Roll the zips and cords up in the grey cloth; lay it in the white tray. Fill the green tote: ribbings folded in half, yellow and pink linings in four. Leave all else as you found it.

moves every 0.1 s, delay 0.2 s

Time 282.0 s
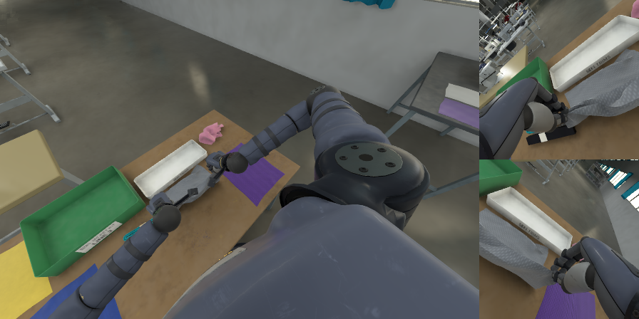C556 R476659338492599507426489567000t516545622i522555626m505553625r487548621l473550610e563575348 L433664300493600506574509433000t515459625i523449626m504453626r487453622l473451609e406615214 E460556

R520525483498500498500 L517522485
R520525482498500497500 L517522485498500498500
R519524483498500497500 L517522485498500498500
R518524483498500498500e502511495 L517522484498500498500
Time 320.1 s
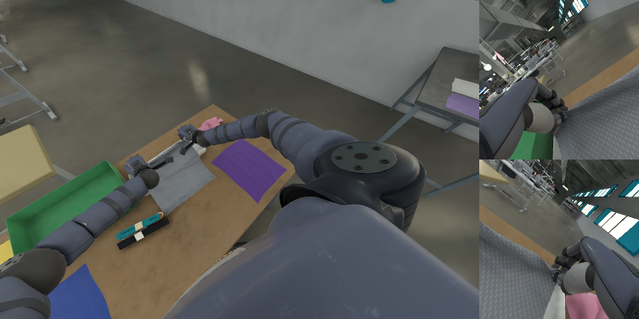C556 R426663394466589530434455560000t517544622i522558625m504555624r487551622l473553610e523590342 L388659350467589530566545440000t516457623i522445626m504448624r487452621l473450610e403594248 E460556

R495508505 L494505505501500501500
R497503502 L497503502
hold
hold
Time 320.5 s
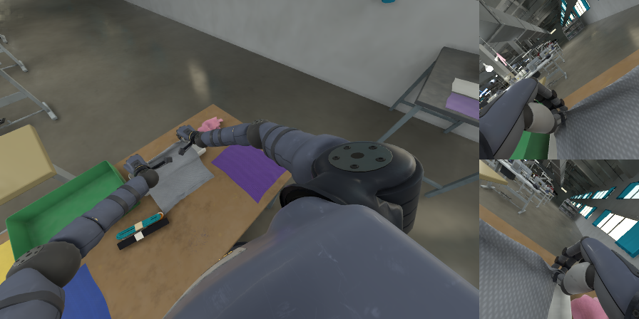C556 R424667397465589531434454559000t517544622i522558625m504555624r487551622l473553610e518594338 L385662352466588531566547441000t516457623i522445626m504448624r487452621l473450610e406595251 E460556

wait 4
R500500500
hold
R500500500
hold
hold
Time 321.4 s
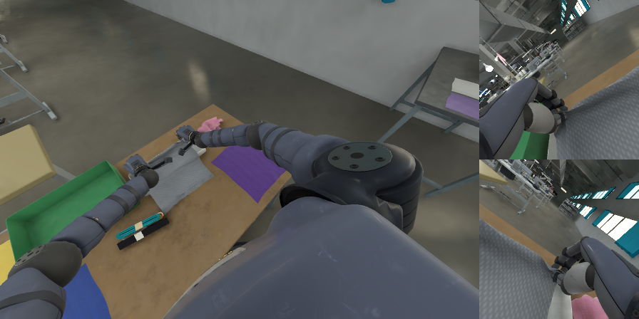C556 R423667397465588531434453559000t517544622i522558625m504555624r487551622l473553610e518594338 L385662352465588531566547441000t516457623i522445626m504448624r487452621l473450610e406595251 E460556

R501503498500500499500 L501502499e500498502
R503507497499500498500 L503506497499500499500
R505510495497500497500 L506510495497500497500
R507511494496500496500 L508514493496500495500
R507510494495500495500 L509514492496500495500
